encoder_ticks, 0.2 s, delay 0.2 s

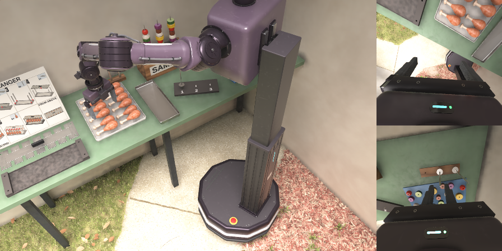R joints 107 74 -130 65 -70 14 -74, 430 -607 228, 0 0 -100, -41 -91 0, 26. L joints -39 122 17 100 -59 20 121, 452 429 290, 0 0 -100, 0 -100 0, 110. Torso joints 945. Base. Camera -452 927 1245, 43 -49 -76, -80 -60 -7
3263,2890,569,2792,1257,2205,1210,26,1600,3437,2241,3182,1373,2271,3422,110,945,0,0,2048

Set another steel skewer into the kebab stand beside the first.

3111,2883,662,2766,1318,2199,1213,26,1597,3437,2241,3181,1375,2270,3423,110,946,0,0,2048
